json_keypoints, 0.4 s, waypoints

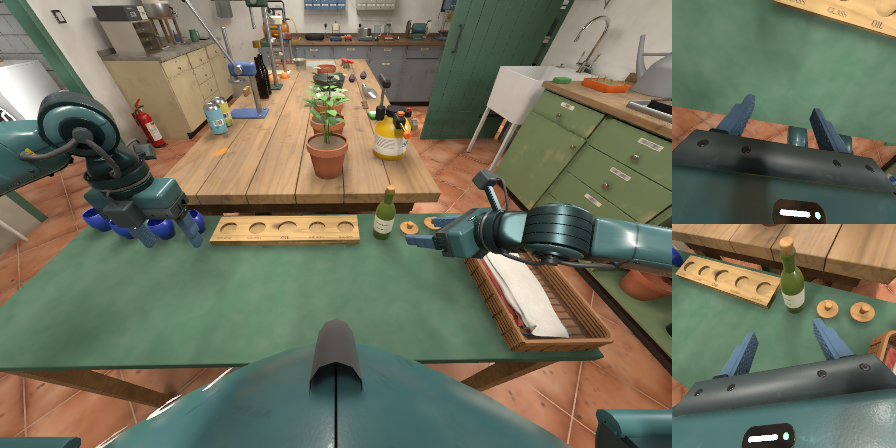R 438 -191 950, 62 44 -65, 58 -82 0, 78. L 383 303 983, 0 -1 -100, 0 -100 1, 78. Base. Head 0 45. Camera 110 1 1297, 71 0 -71, 0 -100 0
{"right": {"points": [362.9, -244.0, 1027.1, 409.5, -151.3, 949.6, 466.0, -230.9, 949.8]}, "left": {"points": [383.0, 303.5, 1103.1, 383.2, 254.1, 983.4, 383.2, 351.7, 982.9]}, "base": [0.0, 0.0, 0.000], "head": [0.000, 0.784]}

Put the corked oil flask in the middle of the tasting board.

{"right": {"points": [363.1, -244.4, 1027.0, 409.7, -151.8, 949.3, 466.0, -231.5, 949.4]}, "left": {"points": [383.3, 302.7, 1103.3, 383.4, 253.5, 983.5, 383.4, 351.0, 983.1]}, "base": [-4.6, 24.0, 0.017], "head": [0.002, 0.783]}
